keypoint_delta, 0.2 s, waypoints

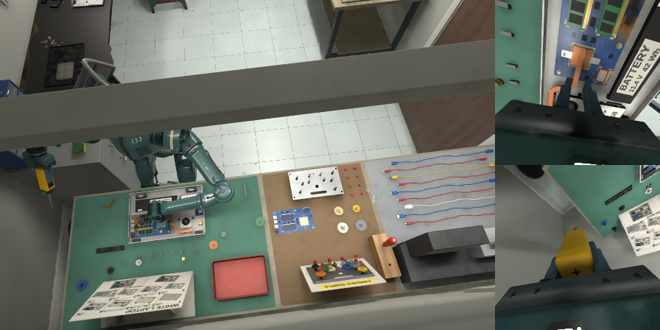R -887 1178 465, -17 82 -55, 95 -1 -30, 42. L -435 1475 347, 0 100 0, -12 0 99, 22. Base. Camera 1529, -3 92 40, 100 3 0

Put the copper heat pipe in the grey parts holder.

R501499500508500497490501503 L500501500499501499499501499
